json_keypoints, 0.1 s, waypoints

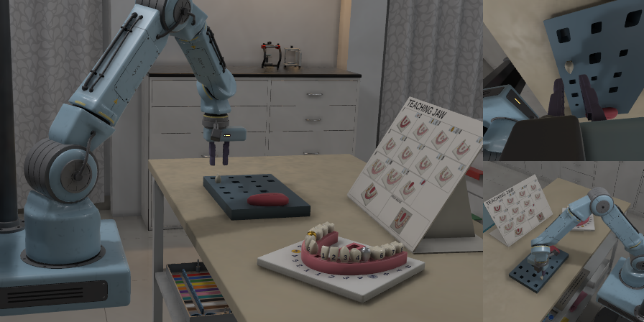R 447 325 87, 0 0 -100, 100 1 0, 22. Base. Camera 41 -1372 494, 26 94 -23, 96 -26 3
{"arm": {"points": [446.9, 325.0, 206.5, 425.7, 324.9, 86.5, 468.0, 325.3, 86.5]}, "base": [0.0, 0.0, 0.000]}

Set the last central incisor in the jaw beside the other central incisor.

{"arm": {"points": [447.4, 324.5, 198.5, 425.7, 325.0, 78.6, 468.0, 325.4, 78.4]}, "base": [0.0, 0.1, 0.000]}
